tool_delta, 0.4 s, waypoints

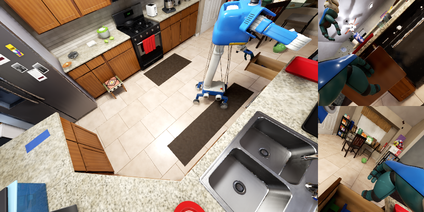R 1219 824 1225, 7 97 24, 79 -20 57, 36, tips 15 21 124, 21 72 125, 4 72 125. L 1085 1063 1323, 27 90 -33, -58 43 69, 35, tips 15 -21 124, 21 -72 125, 5 -70 125. Base. Camera 1155, -13 84 54, 99 15 0

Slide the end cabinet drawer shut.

R499500500t500499500i500501500m500500500 L499432534506500499501t500501500i500500500m499497501 B500500500
